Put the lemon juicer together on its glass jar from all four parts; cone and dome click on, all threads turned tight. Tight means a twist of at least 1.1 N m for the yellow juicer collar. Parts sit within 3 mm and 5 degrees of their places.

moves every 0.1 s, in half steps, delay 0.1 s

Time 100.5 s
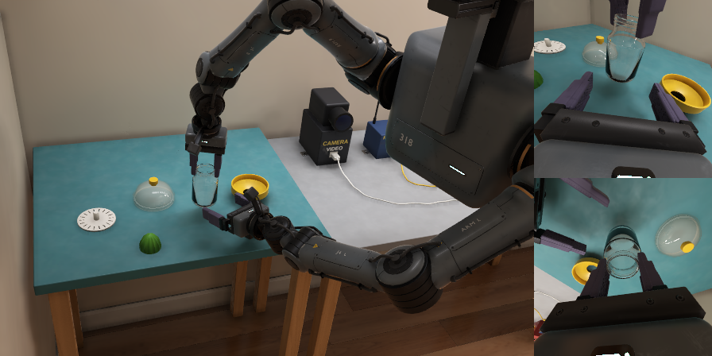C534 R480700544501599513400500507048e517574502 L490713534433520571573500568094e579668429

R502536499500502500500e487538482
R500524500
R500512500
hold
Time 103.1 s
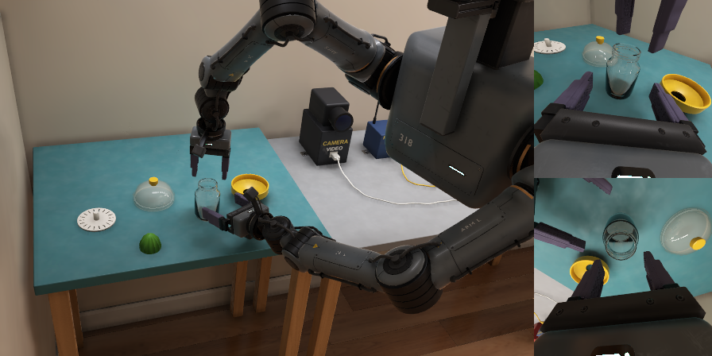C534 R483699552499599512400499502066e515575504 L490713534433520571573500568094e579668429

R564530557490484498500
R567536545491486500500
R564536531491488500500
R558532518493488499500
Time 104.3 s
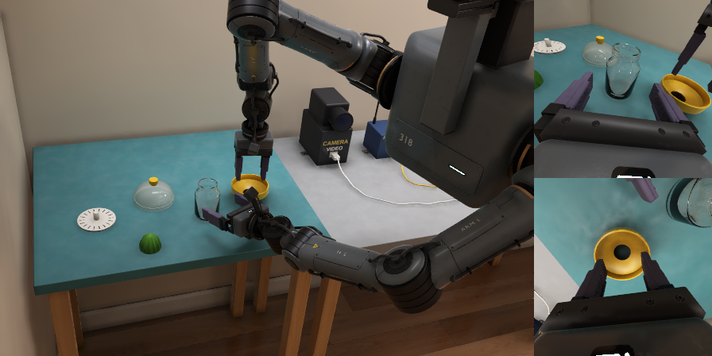C534 R508711564499600500402499482058e501583518 L490713534433520571573500568094e579668429

R501516506e488512517 L479500517
R500524509499500498500 L471502528
R501526506 L470506530
R501526502 L474506529
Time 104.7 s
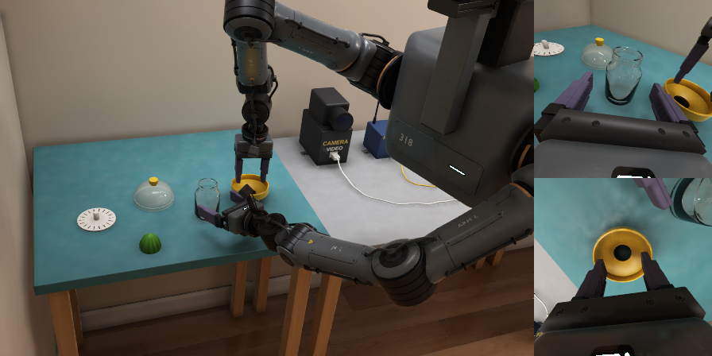C534 R508715565500600500402500482058e498587521 L485713538433520572573500568094e577668438

R502522499500502500536 L478506522500500500460
R500518500 L480506519500500500460
R498514501 L484504517500498500460
R500508500 L490502512
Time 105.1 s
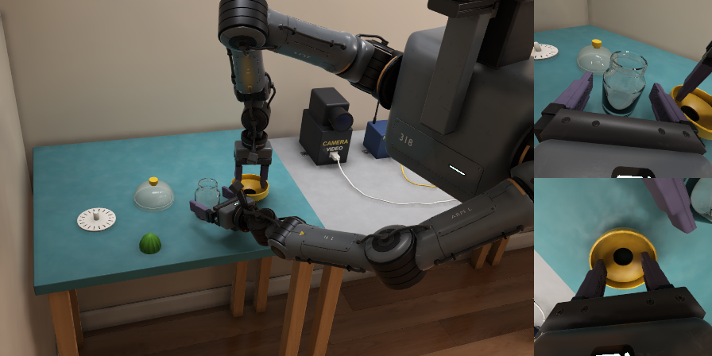C534 R508720565500600500401500483058e496591521 L480714544433520572573500568094e576668446

L497500504500500500460
L499500498500500500460
L499500498500500500460
L500500500500500500490
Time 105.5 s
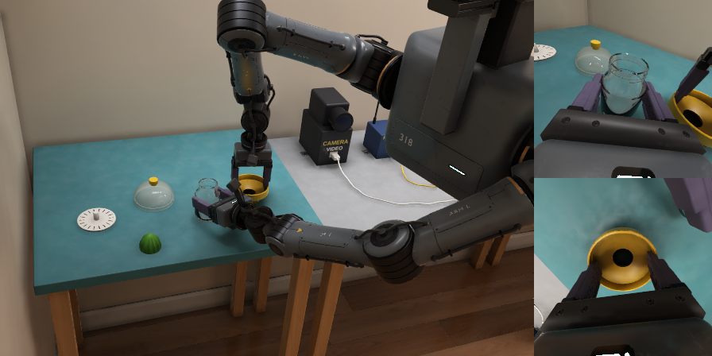C534 R508720566500600500401500483077e496591521 L479715545433520571573500569065e576668447

L500500500500500500490
L500500500500500500490
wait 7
R500498500
R500482500500498500500
R498462501
R494442501501494502500
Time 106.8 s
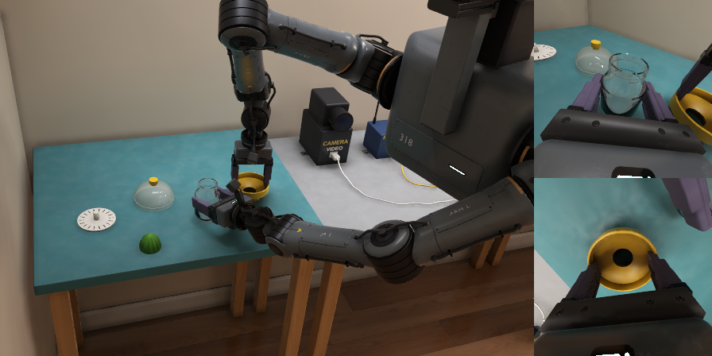C534 R508716566500600500402500482078e498588520 L479715544433520571573500569065e576668447

R490426498501488502500e543432483
R478418491500480500500e556426477
R465418484499474498500e561430470
R459430476502470499500e558448464
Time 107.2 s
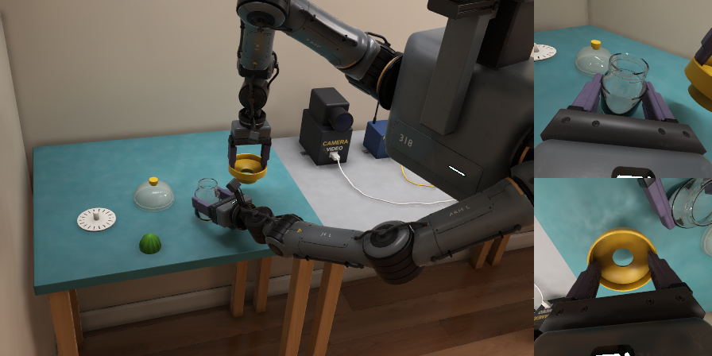C534 R503698564500600500405500468078e509572515 L479715545433520571573500569065e576668447

R454446469502468499500
R450462462500466500500
R448472459500466500500
R452482457500466500500
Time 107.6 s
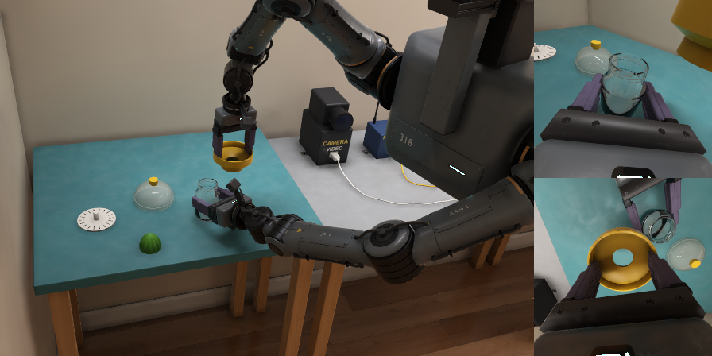C534 R492689556500600501416500445078e519567507 L479715545433519571573500569065e576668447

R456490457500466500500
R463500461500468500500e507504487
R469506464498472501500e503506492
R476508470498476501500
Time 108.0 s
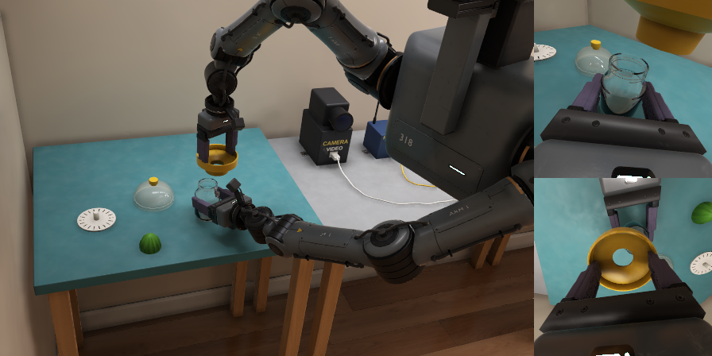C534 R484688547500600500432500426078e521568504 L479715545433520571573500569065e576668447

R483512475500478500500
R490516485500484500500
R497520490500490500500
R500514496500494500500
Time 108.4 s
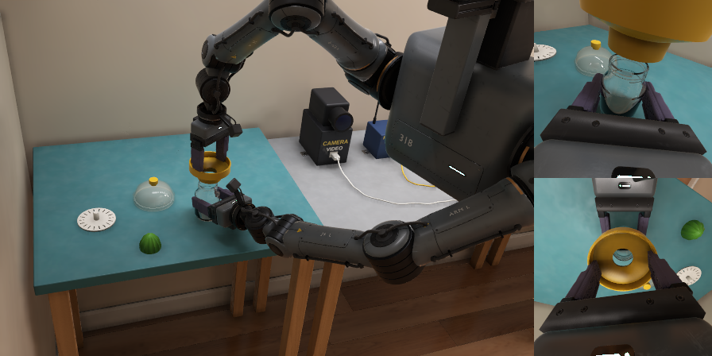C534 R481692543500600500442500418078e520572501 L479715545433520571573500569065e576668447

hold
hold
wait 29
R498502501
R496506502
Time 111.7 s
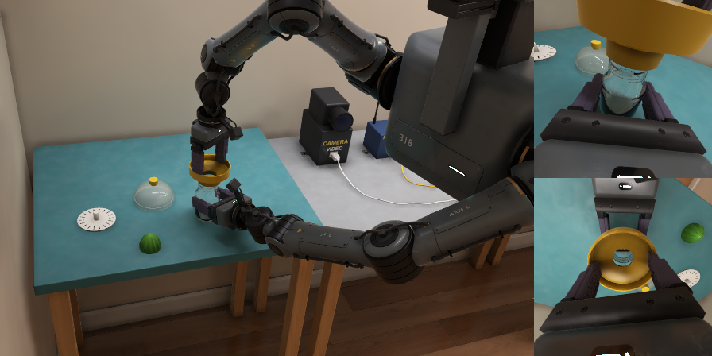C534 R481692543500600500443500418078e519573501 L479715544433520571573500569065e576668447

R495508503
R496510502
R500510500
R500510500
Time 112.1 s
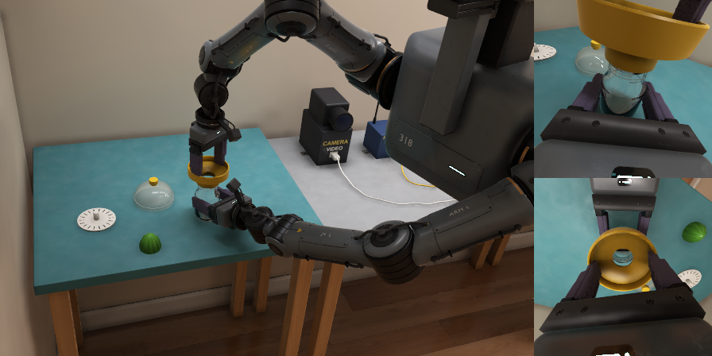C534 R481694543500600500443500418078e518574501 L479715544433519571573500569065e576668447

R500512500
R500512500
R500510500
R500506500
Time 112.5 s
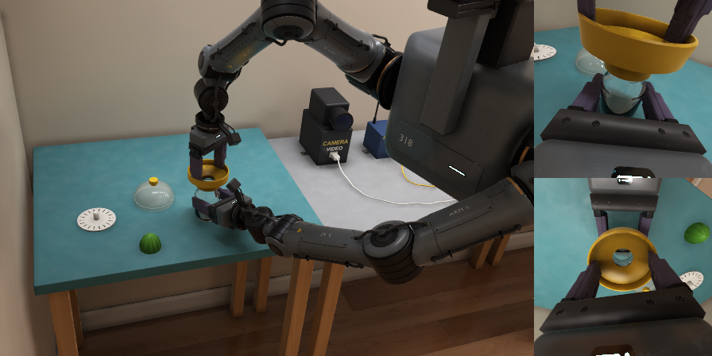C534 R481697543500600500443500418078e516576501 L479715544433520571573500569065e576668447

hold
hold
hold
hold
R500502500500544500500e499488512
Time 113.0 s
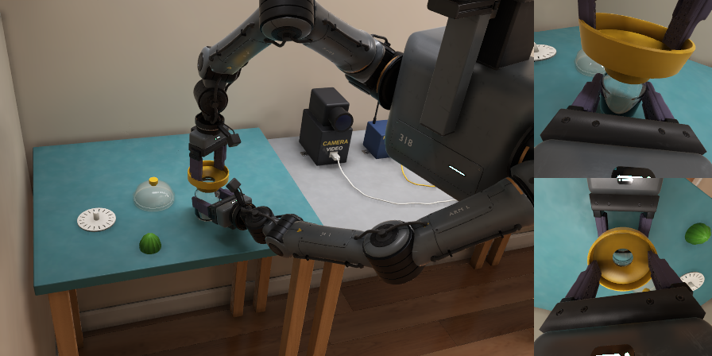C534 R481697543500600500443500418078e516576501 L479715545433520571573500569065e575668447

R500502500500590500500
R500502500500606500500e497480521
R499502498500606500500
R499502498500606500500e499498503
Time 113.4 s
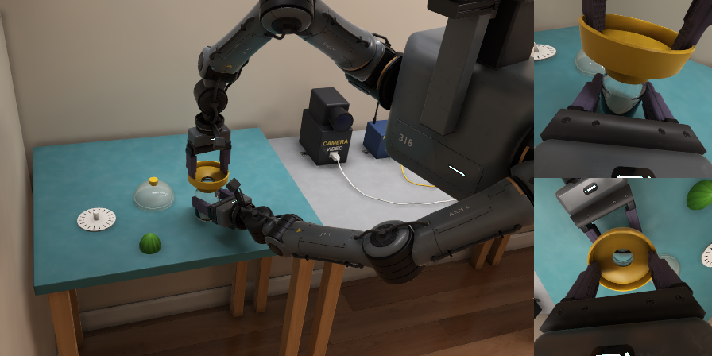C534 R481697543500600500405500468078e516572506 L479715544433520572573499568065e575668447

R499502498501606502500
R499502498501606502500
R497502499498606501500e497504499
R497502499498606501500
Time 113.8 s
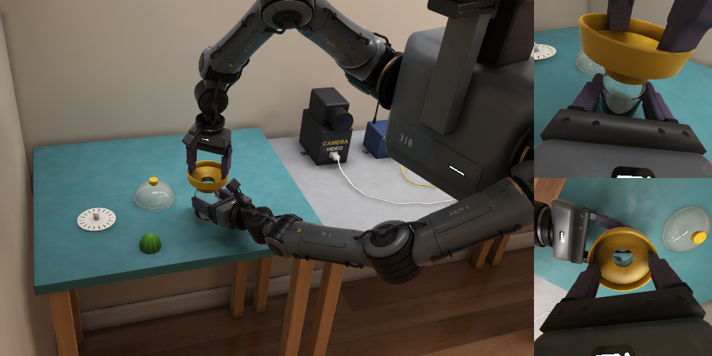C534 R481698543500600500412500547078e516572506 L479715544433520571573499569065e575668447

R497502499500606500500e499502498
R497502499500606500500e499504498
R497502499500606500500
R497502499500606500500e498504496
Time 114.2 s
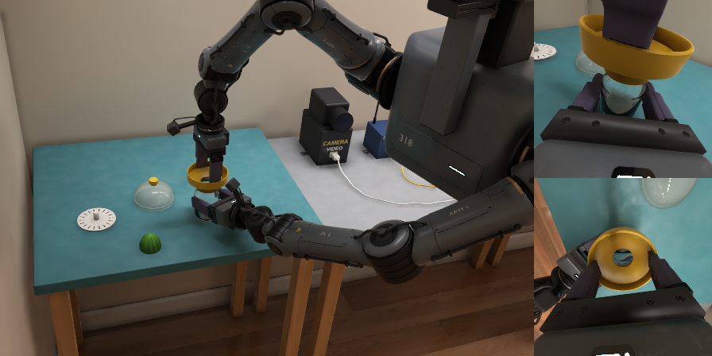C534 R481698543500600500474500597078e516571507 L479715544433520571573499569065e575668447

R498502501501606502500
R498502501501606502500e499502498
R498502501500606500500e497504499
R496502502500606500500
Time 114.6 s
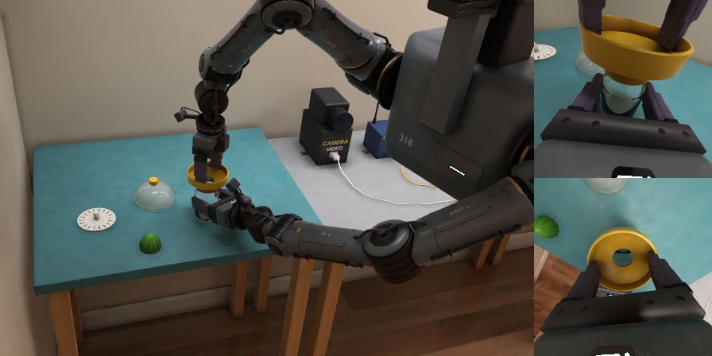C534 R481698543500600500552500585078e516572506 L479715545433520571573500569065e575668447

R498502501500606500500e499504498
R498502501500606500500
R498502501500606500500e498498505
R499502503500606500500e498506496
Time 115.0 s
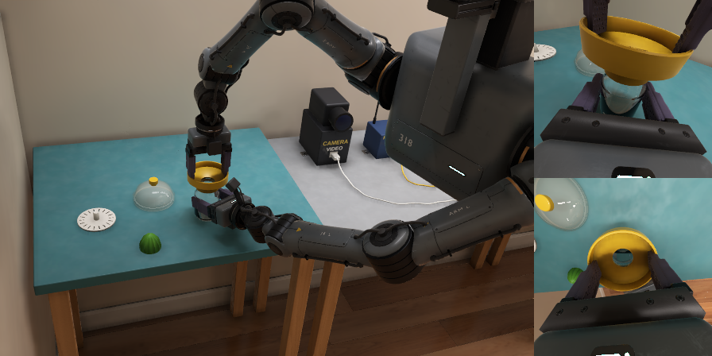C534 R481698543500600500598500520078e516572506 L479715545433520571573500568065e575668447

R499502503500606500500
R499502503500606500500
R501502502500606500500
R501502502500608500500
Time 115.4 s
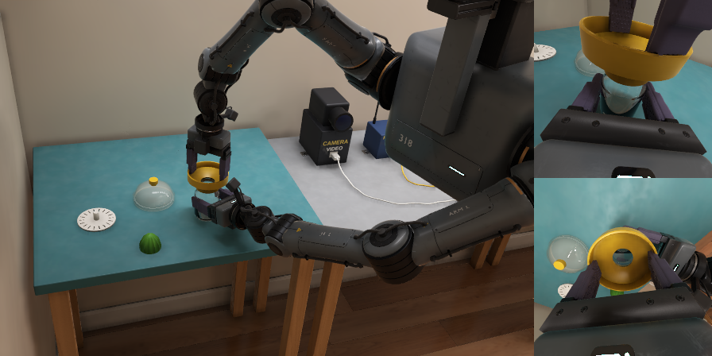C534 R480698543500600500582500443078e515570509 L479715545433520572573500568065e575668447

R501502502500600500500
R500502500500562500500
hold
hold
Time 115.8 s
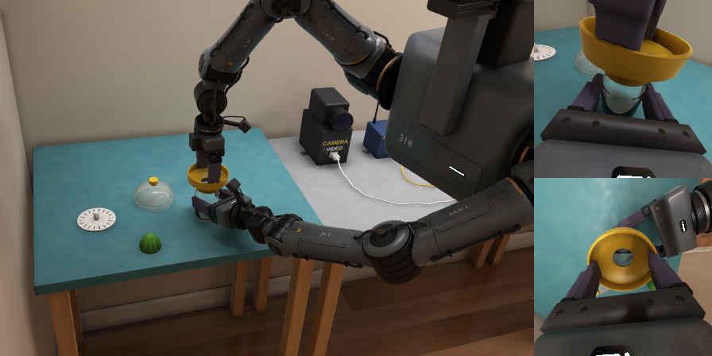C534 R480698543500600500537500407078e515568512 L479715545433520572573500568065e575668447

hold
hold
R500502500500500500490
R500502500500500500490
R501502502498500501490
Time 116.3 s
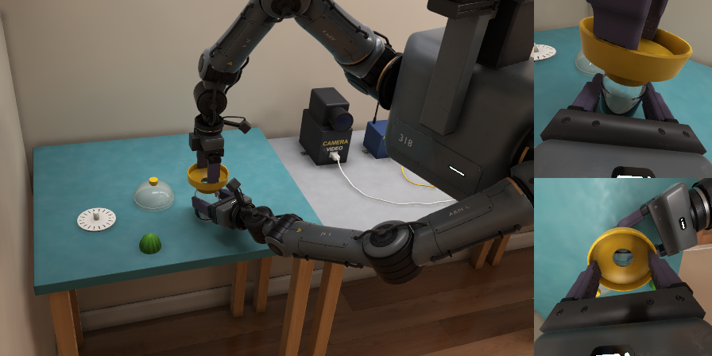C534 R480698543500600500537500407071e515568512 L479715545433520572573500568065e575668447

R500500500498500501494
R500500500
hold
R500500500500476500500
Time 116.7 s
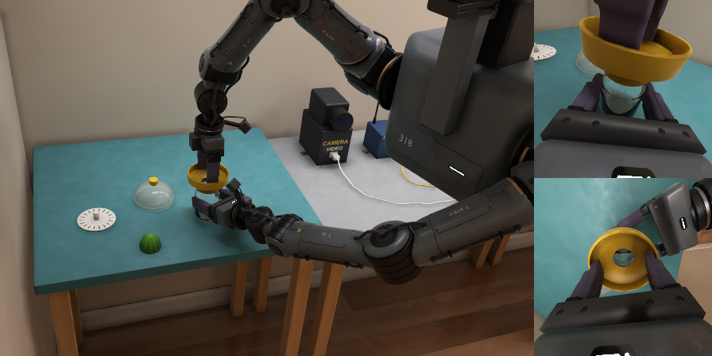C534 R481698543500600499537499407068e515568512 L479715545433520571573500569065e575668447

R500500500501434502500
R500500500501406502500
R502500499502396499500e502514477
R500500500502396499500
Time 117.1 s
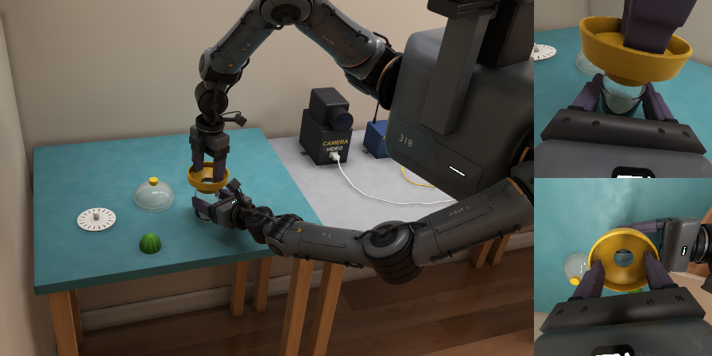C534 R481698543500600500585500448065e515571508 L479715545433520571573500569065e575668447

R500500500500396500500
R500500500500396500500
R500500500500396500500
R500500500500396500500e501518484
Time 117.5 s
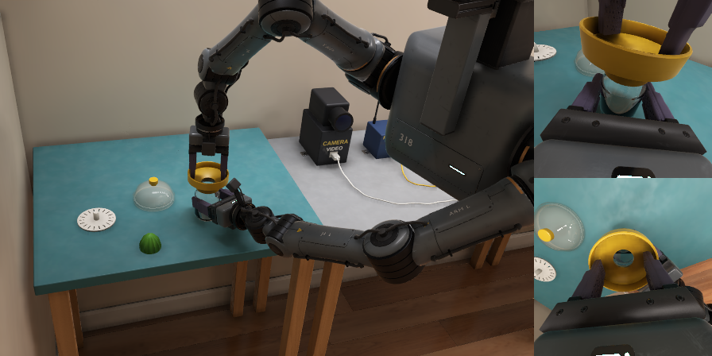C534 R481698543500600500597500525065e515576502 L479715545433520571573500569065e576668447

R500500500500396500500
R500500500500396500500
R500502500500396500500
R500500500500396500500e502518486
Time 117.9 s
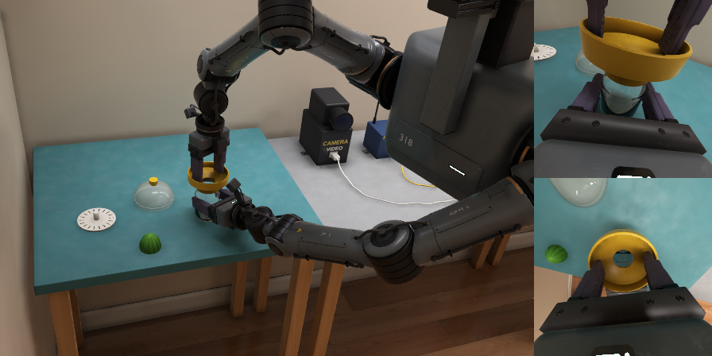C534 R481698543500600500549500587065e516580498 L479715545433520571573500569065e576668447

R500500500500396500500
R500500500500396500500
R500500500500396500500
R500500500498394501500e499516489
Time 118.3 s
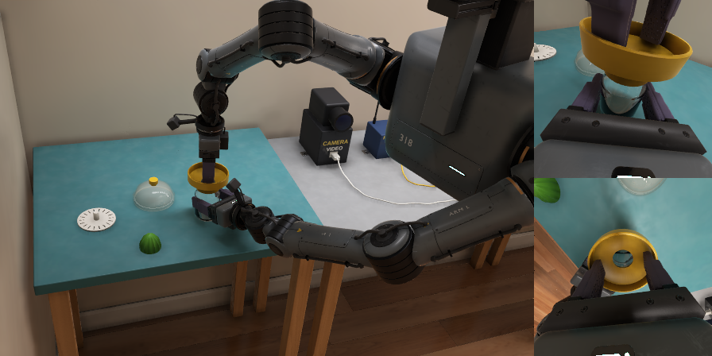C534 R481698543500600500471500596065e517585494 L479715545433520571573500569065e576668447

R500500500500394500500
R500500500500396500500
R500502500500396500500e500518491
R500500500500396500500
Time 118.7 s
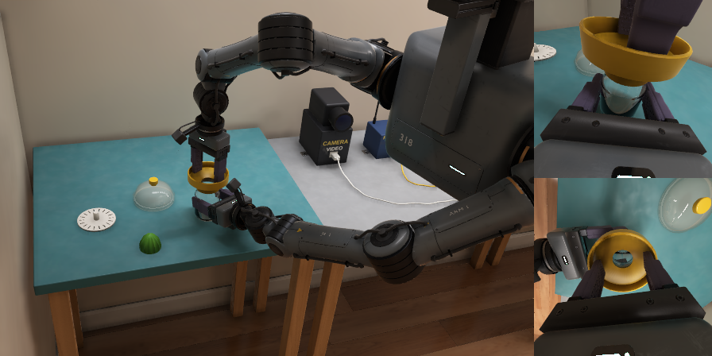C534 R481698543500600500411500545065e517589492 L479715545433520571573500569065e576668447

R500500500500396500500
R500500500500396500500e502516490
R500500500500396500500
R500500500500396500500
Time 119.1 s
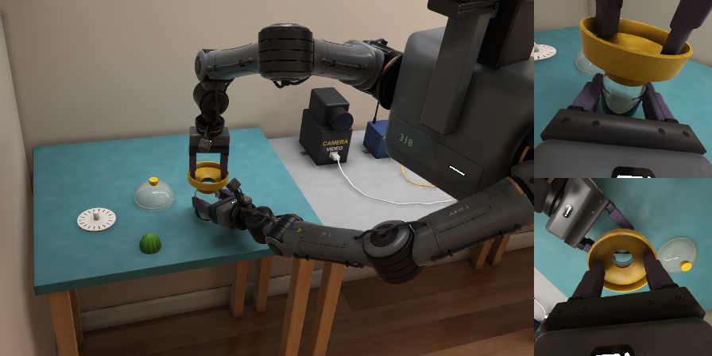C534 R481698543500600500406500467065e517593489 L479715545433520571573500569065e576668447

R500500500500396500500
R500500500500416500529e499510498
R501500502500452500500
R500500500500480500500
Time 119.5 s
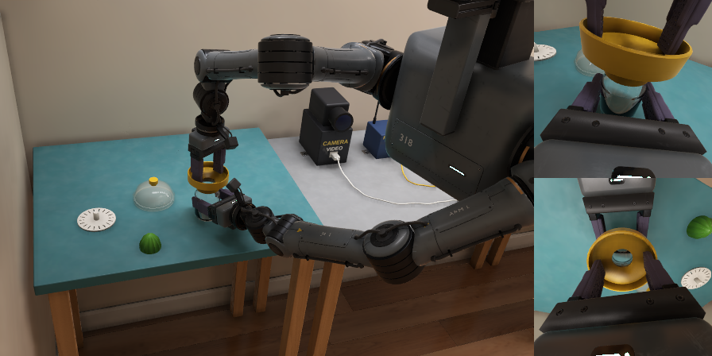C534 R481698543500600500441500419070e517596488 L479715545433520571573500569065e575668447

hold
hold
hold
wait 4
R500502500500542500500
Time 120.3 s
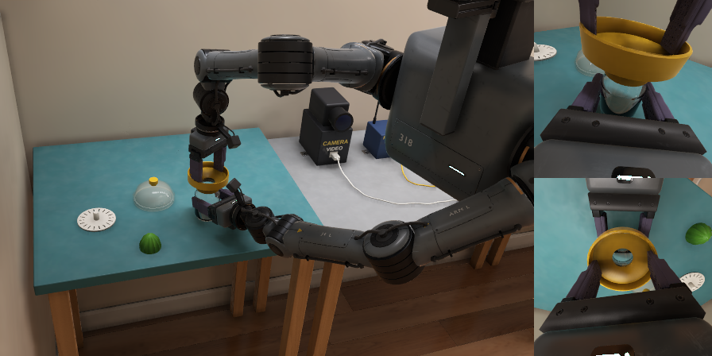C534 R480698543500600500443500418077e517596488 L479715544433519571573500569065e576668447

R500502500500584500500
R500502500500598500500
R500502500498600501500e495478513
R500502500498600501500
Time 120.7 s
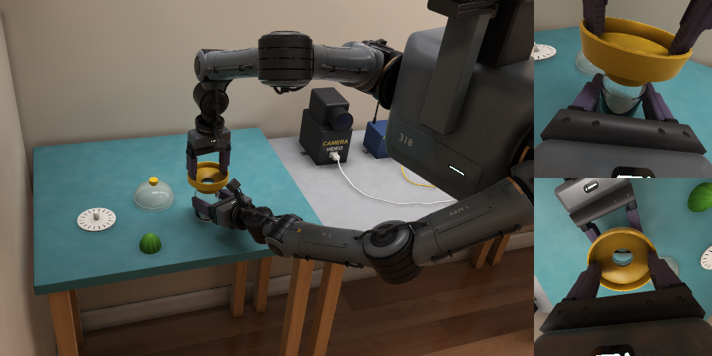C534 R481698543500600500407500464077e517593490 L479715544433520572573499568065e576668447

R499502498500598500500
R499502498500598500500
R499502498498600501500e496478515
R499502498498600501500
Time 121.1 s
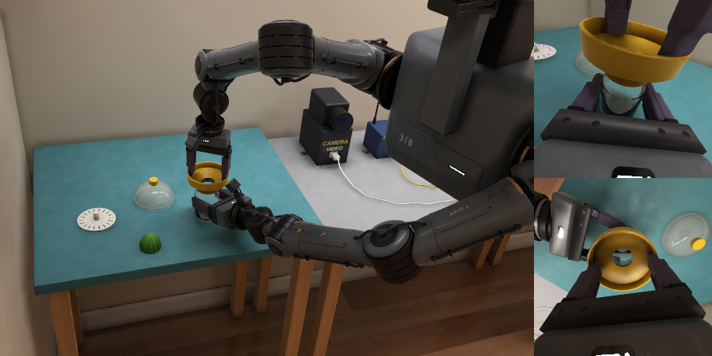C534 R481698543500600501408500539077e517589492 L479715544433520572573499568065e575668447

R497502499498598501500
R497502499498598501500e495480516
R497502499498594501500
R497502499498572501500
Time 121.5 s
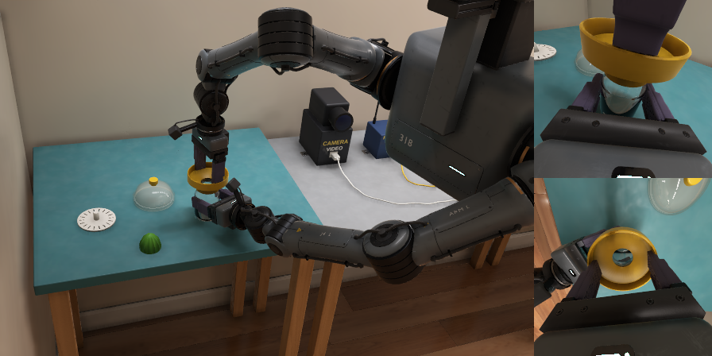C534 R481699543500600500459500591077e516585494 L479715544433520572573500568065e575668447

R497502499499546503500
R497502499501536502500
R496502500498534501500
R496502500498532501500e495488513
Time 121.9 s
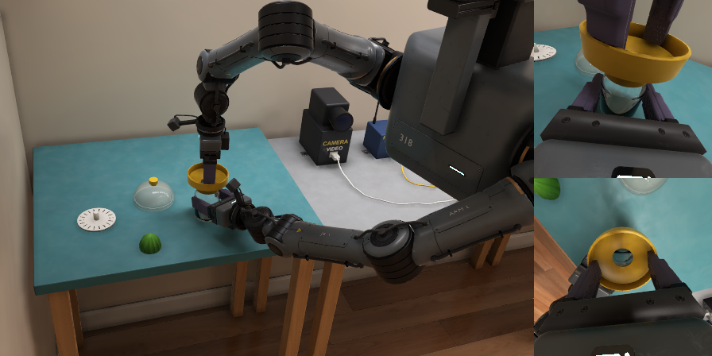C534 R481699543500600500495500600077e516584495 L479715544433520572573499568065e575668447

R496502500501536502500
R497502499501560502500
R496502502499586503500
R496502502498598501500
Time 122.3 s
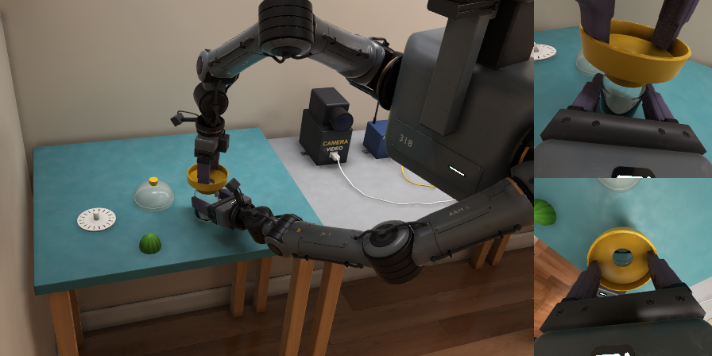C534 R481699543501600500534500594077e516581498 L479715544433520571573500568065e575668447

R496502502500594500500e495478521
R496502502501570502500
R498502501501546502500
R496502502501536502500
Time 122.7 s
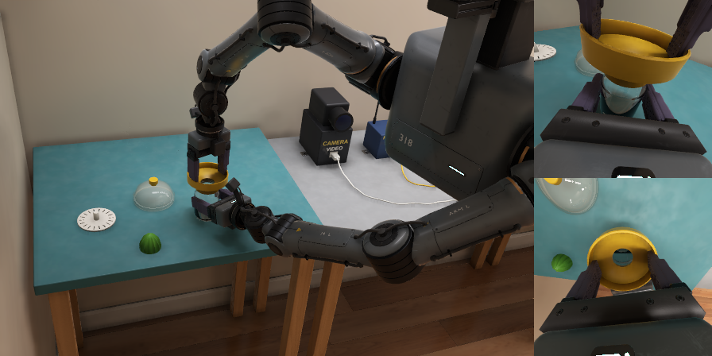C534 R481699543500600500582500558077e516577501 L479715545433520571573500568065e575668447

R497502504501534502500
R497500504501532502500
R497500504500538500500
R496502502501562502500
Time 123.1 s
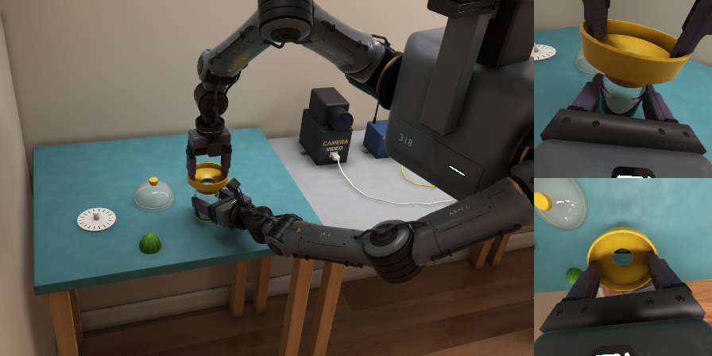C534 R481699543501600500594499535077e515576502 L479715545433520572573500568065e575668447

R496502502501582502500
R500500500500474500500 L500500500500498500500
hold
hold
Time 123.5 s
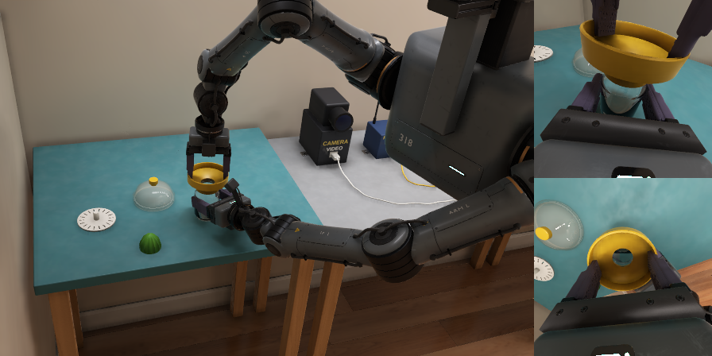C534 R481699543501600500596499526077e515577502 L479715545432520571572500569064e576668448

hold
hold
R500500500500522500500
R500500500500544500500
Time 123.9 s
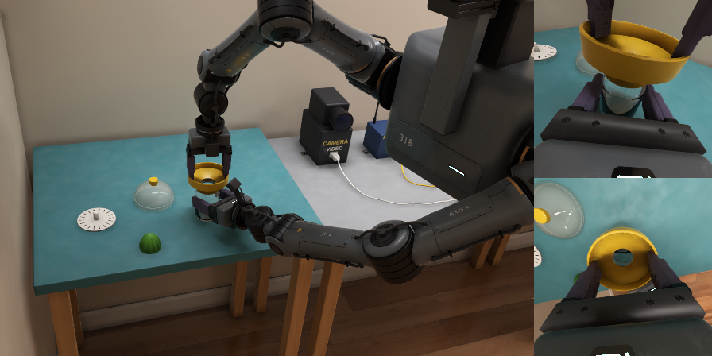C534 R481699543501600500597499525077e515576502 L479715545433520572573500568064e575668447

R497500499500536500500e496490515
hold
hold
hold
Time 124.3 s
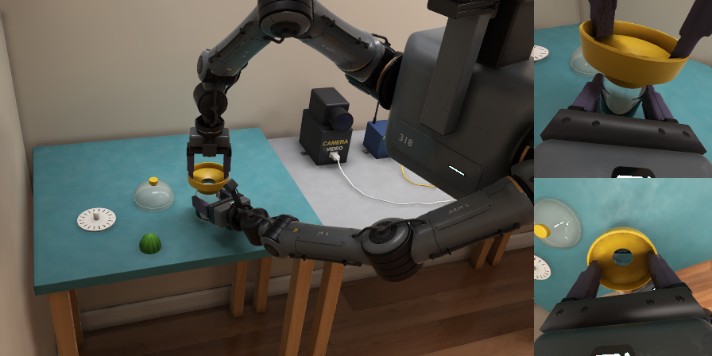C534 R481699542501600500600499510077e515575503 L480715545438520576577499564064e575667447

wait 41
R499500503500512500490
hold
hold
hold
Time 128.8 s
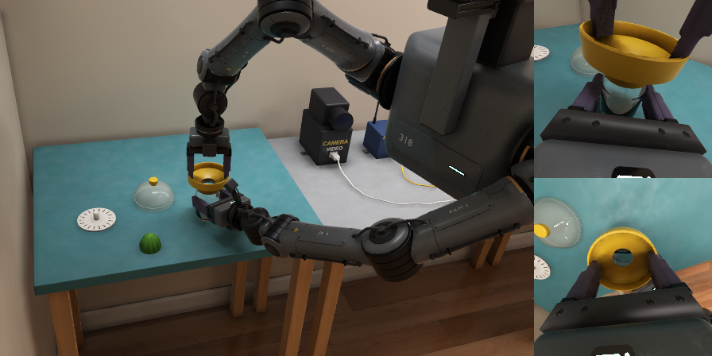C534 R481699543502600500600498510074e515575504 L479715545437520575577499564064e575667447

hold
hold
hold
R495482498501500502500
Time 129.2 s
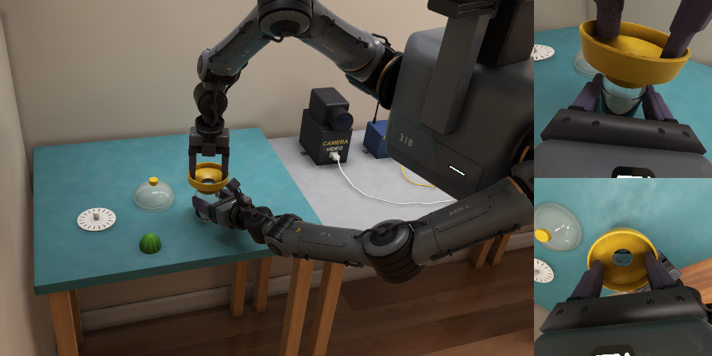C534 R481699543501600500600499505067e515575504 L479715545434520572574500567064e575668447

R489458496499498503500
R466456495498508501500
R437470491500522500500
R416490484497530499500
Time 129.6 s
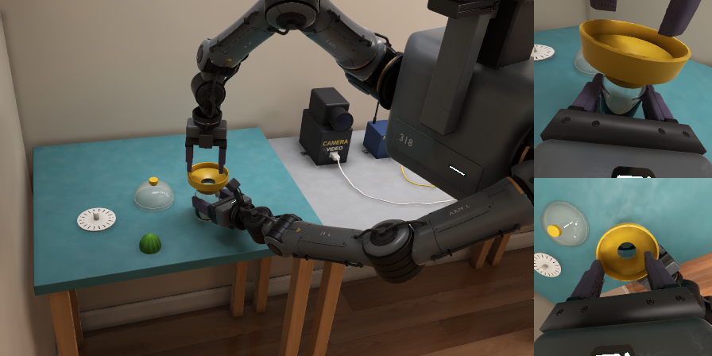C534 R475691542500600500600500500067e517571506 L479715545434520572574500567064e575668447

R405508480491532500473
R401520480490530503500
R401526480490528503500e448546535
R403532481490528503500
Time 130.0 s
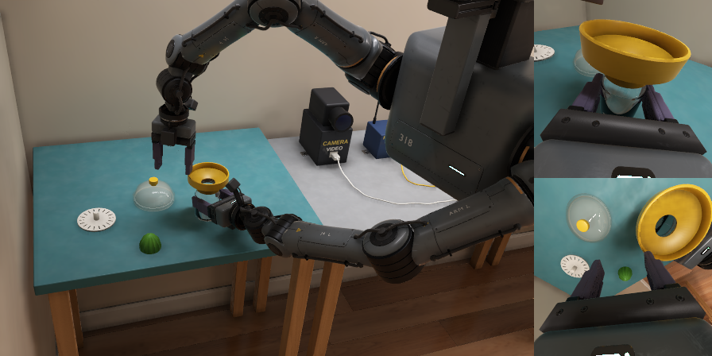C534 R454693537499600494597500477067e506577515 L479715545434520572574500567064e575668447

R403536481491528504500
R403538481491526504500
R403540481491526504500
R409542483492528506500
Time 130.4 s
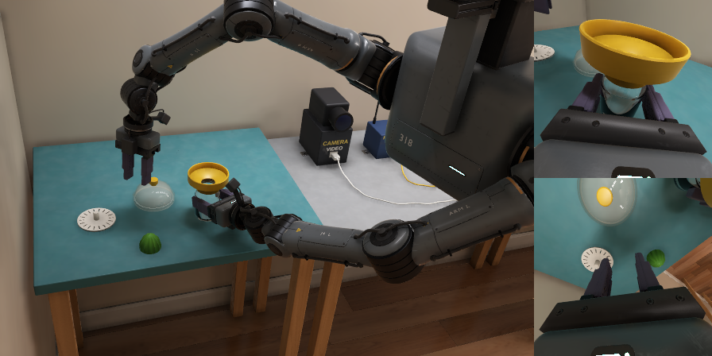C534 R432701533496599488590499457040e495590527 L479715545434520572574500567064e575668447

R416542484492526506500
R430540486492524506500
R444536490493522508500
R462532492495518507500
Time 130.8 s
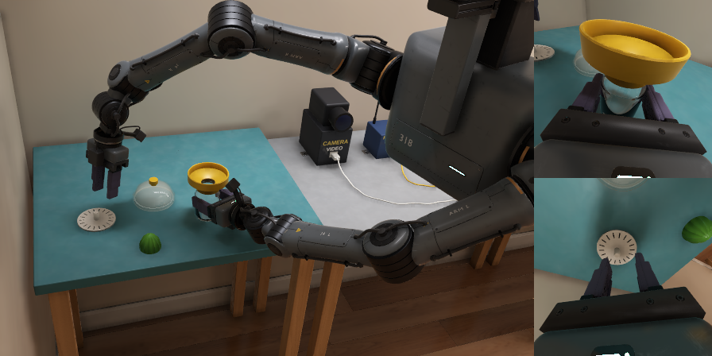C534 R415710530489598484580499440040e489604535 L479715545434520572574500567064e575668447

R479530493496514504500
R489518496
hold
hold
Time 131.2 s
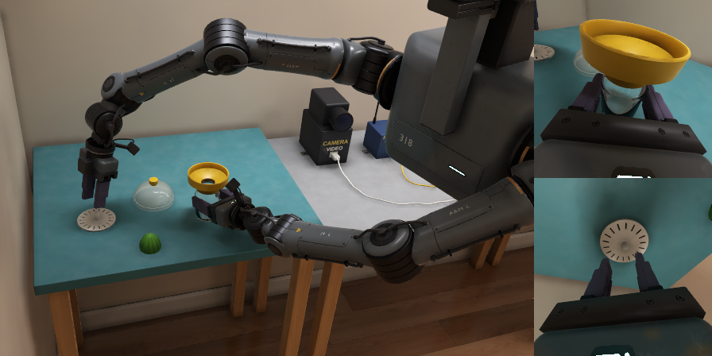C534 R411715529485597483575500434040e488609535 L479715545434520572574500567064e575668447

hold
R504516496
R507532492
R505538493
